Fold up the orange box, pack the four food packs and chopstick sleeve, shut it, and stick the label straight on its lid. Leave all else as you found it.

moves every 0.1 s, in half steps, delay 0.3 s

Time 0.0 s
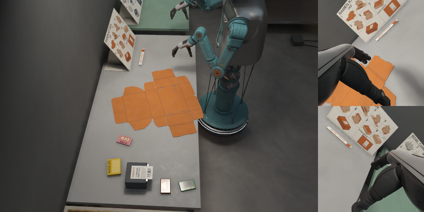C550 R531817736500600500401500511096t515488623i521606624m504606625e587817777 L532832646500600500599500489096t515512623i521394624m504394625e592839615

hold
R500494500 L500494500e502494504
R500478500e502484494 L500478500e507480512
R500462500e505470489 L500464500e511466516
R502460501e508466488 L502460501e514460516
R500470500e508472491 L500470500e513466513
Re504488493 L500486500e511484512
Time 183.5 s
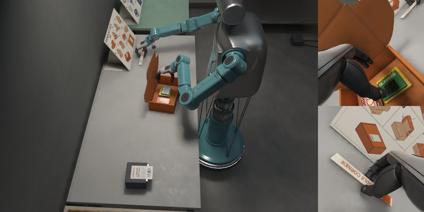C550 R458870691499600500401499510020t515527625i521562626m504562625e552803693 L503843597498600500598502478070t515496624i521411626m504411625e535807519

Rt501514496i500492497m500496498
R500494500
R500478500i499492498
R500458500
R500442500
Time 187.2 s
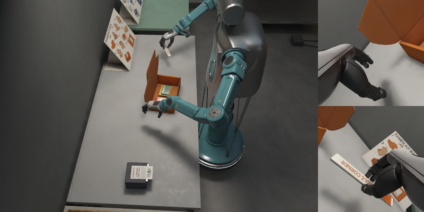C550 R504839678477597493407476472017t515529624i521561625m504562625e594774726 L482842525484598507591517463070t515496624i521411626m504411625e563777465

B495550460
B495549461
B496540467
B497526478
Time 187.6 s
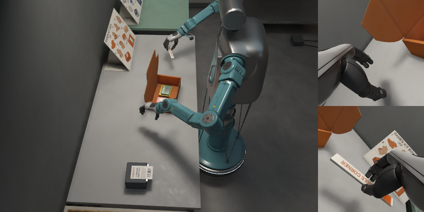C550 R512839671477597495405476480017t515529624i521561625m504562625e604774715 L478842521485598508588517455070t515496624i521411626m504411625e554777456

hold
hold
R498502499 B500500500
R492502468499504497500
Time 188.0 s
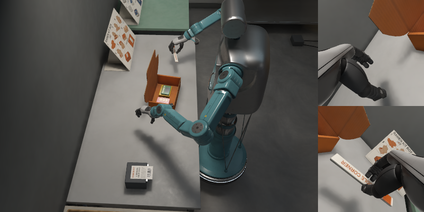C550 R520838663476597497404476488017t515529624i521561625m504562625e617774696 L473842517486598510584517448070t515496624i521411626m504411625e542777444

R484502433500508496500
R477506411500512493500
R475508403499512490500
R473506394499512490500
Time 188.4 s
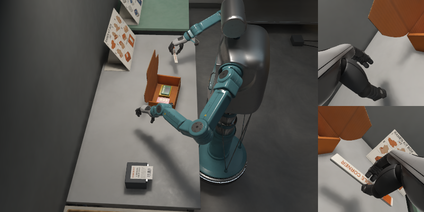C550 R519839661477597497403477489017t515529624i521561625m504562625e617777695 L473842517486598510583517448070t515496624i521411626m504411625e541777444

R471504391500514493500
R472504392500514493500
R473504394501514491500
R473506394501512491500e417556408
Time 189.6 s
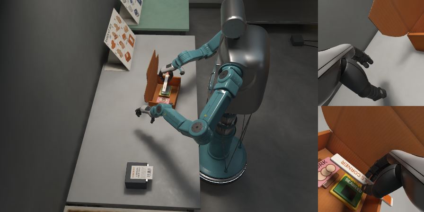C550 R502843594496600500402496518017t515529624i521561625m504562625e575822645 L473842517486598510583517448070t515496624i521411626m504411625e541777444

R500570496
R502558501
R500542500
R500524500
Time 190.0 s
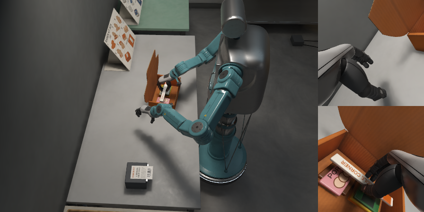C550 R500856585499600500402499522017t515529624i521561625m504562625e572823634 L473842517486598510583517448070t515496624i521411626m504411625e541777444

hold
hold
hold
Le507512500
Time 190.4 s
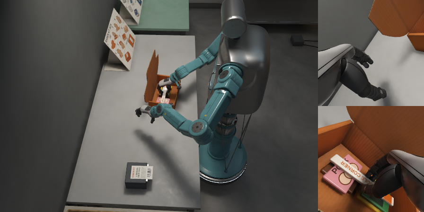C550 R500862585498600500402498521017t514529624i521561625m504562625e575824633 L473842517485598510583517448070t515496624i521411626m504411625e541777444

Le513526501
Le518534502
Le517536504
Le518538505
Le521542509
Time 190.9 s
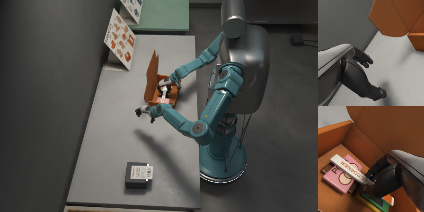C550 R500862585498600500402498521017t514529624i521561625m504562625e575824633 L473842517485598510583518448070t515496624i521411626m504411625e542780444

Le523546512
Le524550515
Le525554521
Le526556526
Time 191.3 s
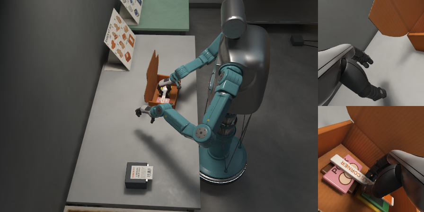C550 R500862585498600500402498521017t514529624i521561625m504562625e575825633 L473842517486598510583517448070t515496624i521411626m504411625e546788445

Le527560532
Le527564539
Le526564548
Le518544538
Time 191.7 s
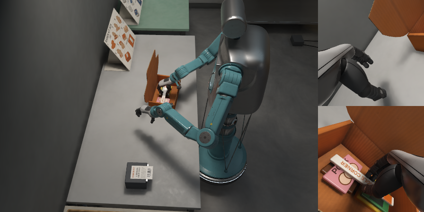C550 R500862585498600500402498521017t514529624i521561625m504562625e575824633 L473842517486598510583517448070t515496624i521411626m504411625e552798449

hold
hold
hold
Rt501510498 Lt500501500i500499500m500498500
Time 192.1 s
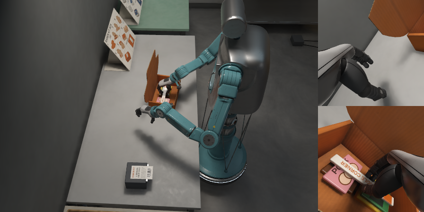C550 R500862585498600500402498521017t514529624i521561625m504562625e575824633 L473842517486598510583518448070t515496624i521411626m504411625e557810457

Rt501505499i500496499m500498500
Rt500499500i500501500m500501500 Lm500499500
hold
Rt500498500i500502500m500502500
Rt500497500i500502500m500502500
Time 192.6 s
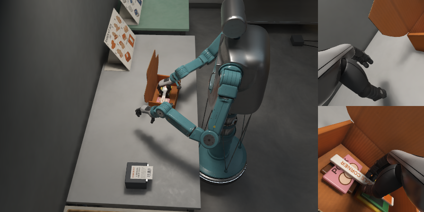C550 R500862585498600500402498521017t514529624i521561625m504562625e575824633 L473842517485598510583517448072t515497624i521410626m504410626e557811457

Rt500495500i500504500m500504500
Rt501488501i500512500m500512500
Rt501479501i500516500m501520500
Rt502471501i500518500m501524500
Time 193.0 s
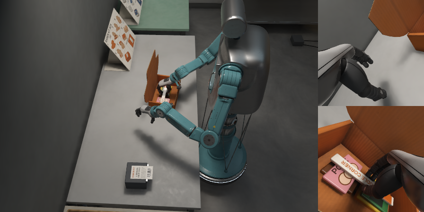C550 R500862585498600500402498521020t514528623i521564626m504564625e575824633 L473842517485598510583517448072t515497624i521410626m504410625e557810457

Rt502466499i500516500m501520500
Rt503470497m500509500
Rt502482496m500501500
Rt500504500
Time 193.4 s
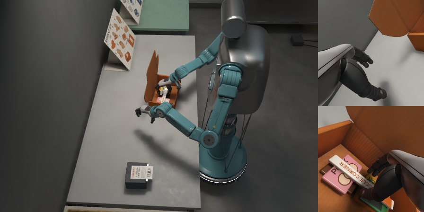C550 R500862585498600500402498521051t514515624i521580626m504583625e575824633 L473842517485598510583517448072t515497624i521410626m504410625e557810457

R500498500t498514503
R500480500t498515503
R500454500
R500424500e476488504 L514500511504492493500
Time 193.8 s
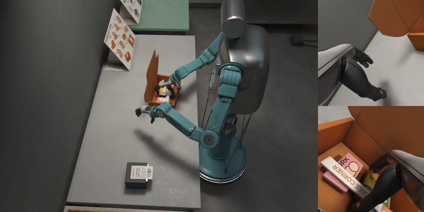C550 R500863585498600500402498521088t517488622i521590626m504591625e575825634 L473842517485598510583517448072t515497624i521410626m504410625e557810457

R500402500t500502500e466484502 L532500528509482487500
R500390504494500501500e467482500 L547500545512474482500
R503390509486500503500e473484504 L552500555514472478500
R513414539481500504500e497490538 L555502569513474480500
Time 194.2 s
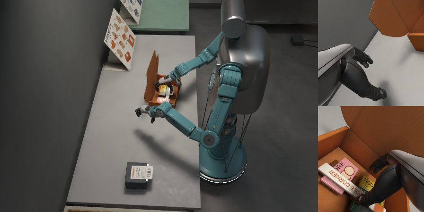C550 R500854585498600500402498521073t515502625i521590626m504591625e573823634 L474842518487599511585517449072t515497624i521410626m504410625e557811458

R524450577477500502500e529496576 L557504582511478483500
R532478602477500502500e562502595 L554502592509484487500
R535494611478500505500e585502598 L552502593507486490500
R535502611479500503500e596494595 L540512578504490493500
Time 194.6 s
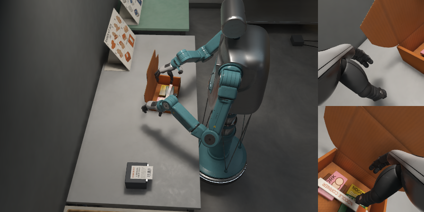C550 R501833588495600491402497522072t515503625i521590626m504591625e569821637 L485842529498598518594508467072t515497624i521410626m504410625e560819466

R535502611479500503500e601482591 L525526561
R535502611479500503500 L511534538
R535502611479500503500 L504534519
R528502611478500505500 L504528505498500496500
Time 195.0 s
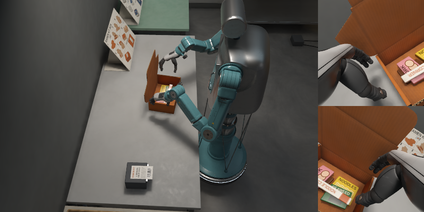C550 R508830610493597475402499522072t515504625i521590626m504591625e585820657 L495843548503597524598502478072t515497624i521410626m504410625e563826481

R514502611476500504500 L507524497493500493500t500499500
R480502604476502504500 L508530495491500492500
R441502591476502504500 L509536494491500492500
R412506567475500505500 L510538492492500490500i499501500
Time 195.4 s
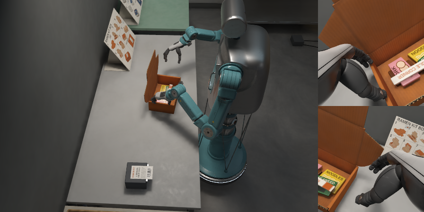C550 R515830633490591460402499521072t515504625i521590626m504591625e607812674 L497848553504597524598501479072t515497624i521410626m504410625e564828485

R396510542475500505500 L509538494
R389514516475500505500 Lt498503500i498503500
R387518494475502505500
R398520481478502505500 Li497504501
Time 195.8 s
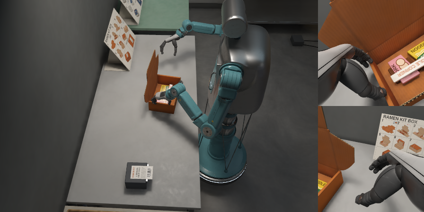C550 R506830651488582445402500522072t515504625i521590626m504591625e606807679 L497849553506598520598498479071t516495624i523408625m504410625e563828486

R415518481482500505500 Lt497504500
R445512486489500502500 Li497504501
R475506491 Li497505501
Lt497504500
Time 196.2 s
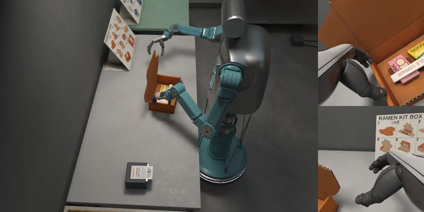C550 R484833652484571431403500522072t515504625i521590626m504591625e586810672 L497849553506598520598498479071t516495624i522408625m504410625e563828486

hold
R497502498500500500500 Lt497505500
Li498506501
hold
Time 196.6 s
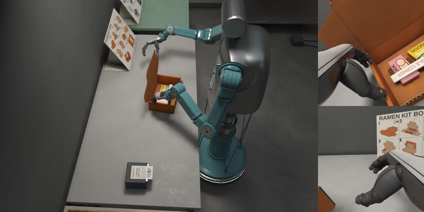C550 R477834650484567427402500522072t515504625i521590626m504591625e579810668 L497849553506598520598498479071t515495624i521408625m504410625e563828486

Lt498506499i498504500
R498500499 Lt499498500i499504500m500502500
R496500500 Lt500491500i500507500m500504499
Lt500486500i499511501m500505500
Lt500490500i499510501m500502500
Lt499494500i499508501m500499500
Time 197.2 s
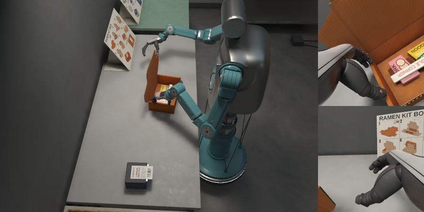C550 R477834650483567427402500522072t515504625i521590626m504591625e579810668 L497849553506598520598498479071t515495625i521409625m504410626e562828486

Lt499497500i499507501
Lt499498500i499506501m500498500
R495502492 Lt499500500i498505500m500498500
R492506468 Li498504500
R493510445 Lt499500500
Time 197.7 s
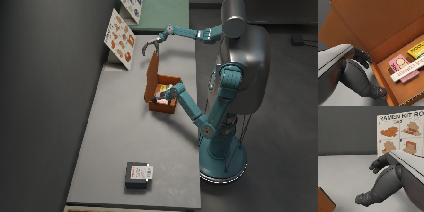C550 R477834650483567427402500522072t515504625i521590626m504591625e579810668 L498849552507598520598498479069t516494625i523407625m504412625e563828486

R497512434500498500500 Lt499501500m500499500
R507510438500494500500
R528508454500490500500
R545504467500486500500 Li499503501
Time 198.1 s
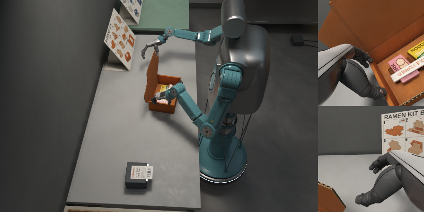C550 R476835642484567427402500522072t515504625i521590626m504591625e579812666 L497849552507598520598498479070t516494624i523407624m504411625e563828486

R551504469500484500500 L508538495494500491500
R544504462500482500500
R534506451498480499500t502497500
R523504443498480499500t503496500
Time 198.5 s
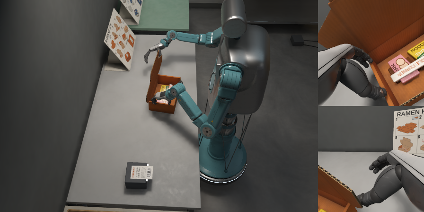C550 R483836633489567427401499514070t514505625i521590626m504591625e583815665 L497849553507598520598498479071t516495624i523407625m504410625e563828486

R507498438499480497500t503495500
R491490437501478498500t504494500
R478488443500480500500
R474490452500484500500t505497500
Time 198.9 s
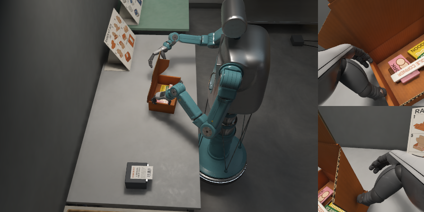C550 R491837623499567426400499500070t513506625i521590626m504591625e586816664 L497849553506598520598498479071t516495624i523408625m504410625e562828486

R482496472
R491500492500498500500t505501500
R497502501498500499500
Rt504503500
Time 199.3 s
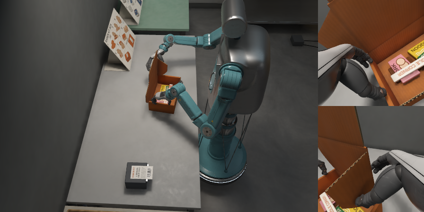C550 R487834612509567426401500487076t514500624i521590626m504591625e578815660 L497849552506598520598498479071t516495624i523408625m504410625e562828486

hold
Rt503503500
Rt502502500m500498500
Rt500502500i500494499m500492500
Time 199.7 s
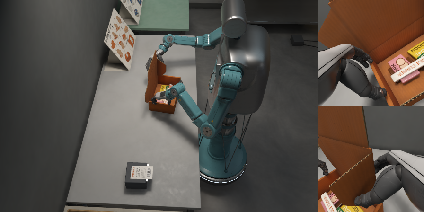C550 R487834612510567426401500486075t516501624i521590626m504591625e576815660 L497849552506598520598498479071t516495624i523408625m504410625e562828486

R494502498i500490499m500488500
Rt500501501i500489500m500488501
Ri500487500m500488500
Ri500488500m500488500
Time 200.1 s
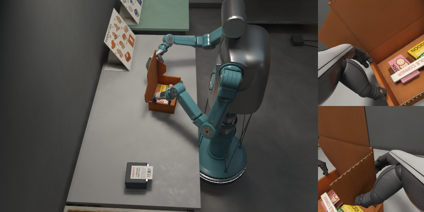C550 R487834612510567426401500486072t515502624i521589626m504588625e576815660 L497849552506598520598498479071t516495624i523408625m504410625e562828486

Rt501500500i500488500m500488500
Ri500489500m500488500
Ri500490500m500495500
Rt501500500i500495500m500494500
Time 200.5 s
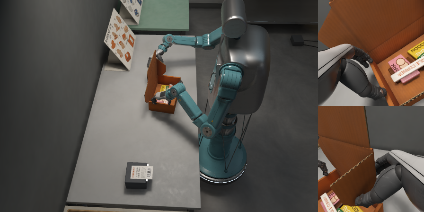C550 R487834612510567426401500486057t514501624i521573625m505572625e576815660 L497849552506598520598498479071t517495624i523408625m504410625e562828486

Rt501504501i500499500m500499500
Rt501509501i500498499m500498499
Rt501510501m500498499
Rt501508500
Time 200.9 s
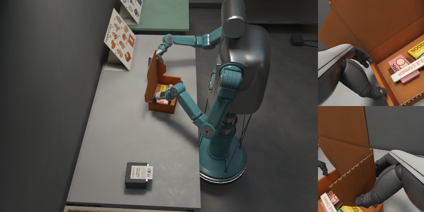C550 R487834612510567426401500486046t514500624i521561625m505561626e576815660 L497849552506598520598498479071t517495624i523408625m504410625e562828486

Ri500498500
Rt500505500i500496499m500499500
R497502498t500506500i500495499m500498500
R495502497t500507500i500494499m500497500
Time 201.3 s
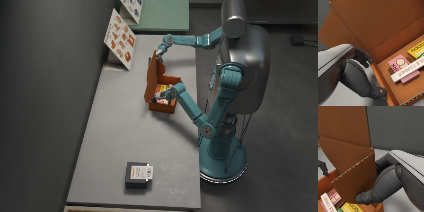C550 R487834612510567426401500486039t515506625i521560625m505559625e576815660 L497849552506598520598498479071t517495624i523408625m504410625e562828486

Rt501507500
Rt501509500i500493499m500496500
R495502497t501511499i500492498m500495499
Rt501513499i499491498m500495499
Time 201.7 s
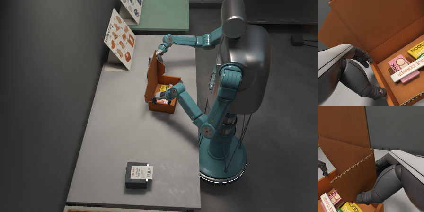C550 R487834612510567426401500487036t514507625i521559625m505557625e576815660 L497849552506598520598498479071t517495624i523408625m504410625e562828486

Rt501514499i499490498m500494499
R497502498t501513499i499490497m500495499
Rt501514499i499488497m500493499
R496504500t501514498i499487496m500493498
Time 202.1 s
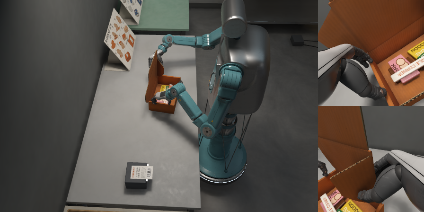C550 R487834611510567426401500487024t515513624i521553625m505551624e576815659 L497849552506598520598498479071t517495624i523408625m504410625e563828486

R496502500t500514497i499487495m500493498
R496502500t500515497
R496502500t500514497i500490496
Rt500510498i500493497m500499500
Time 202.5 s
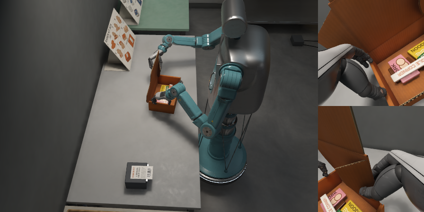C550 R486834611510566426401500487008t516522624i520546624m504545623e576815659 L497849552506598520598498479071t517495624i523408625m504410625e563828486

Rt499507499i501495498
R496504500t499501500i502498499m500501501
Rt498500500i502499500
Rt498500500i501500500m500501501
R497502498m500501500
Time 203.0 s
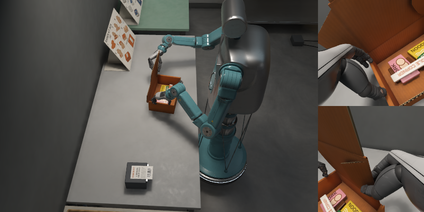C550 R486834611510567426401500487003t515526624i519544623m504543624e575815659 L497849552506598520598498479071t517495624i523408625m504410625e563828486

Rt499501500
Rt500501500m500501501
Ri500500501m500501501
Rt500501500
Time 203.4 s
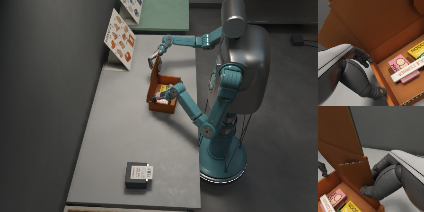C550 R486834611510567426401500487007t514523624i521545624m504544624e575815659 L497849552506598520598498479071t517495624i523408625m504410625e562828486

hold
hold
Rm500501500
hold
